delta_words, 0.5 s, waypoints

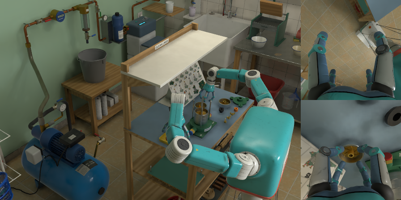R 401 1409 2168, -17 98 -7, -36 -12 -92, 46, tips 0 -30 123, 29 0 124, 0 29 123, -30 0 123. L 134 1174 1462, 0 100 0, 47 0 88, 126, tips 0 73 123, 73 0 123, 0 -73 123, -73 0 123. Base. Camera 1486, 0 55 84, 100 0 0

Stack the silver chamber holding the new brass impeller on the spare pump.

R up 1 open 80t500450495i551500495m500551495r449500495 L right 0 B500500500
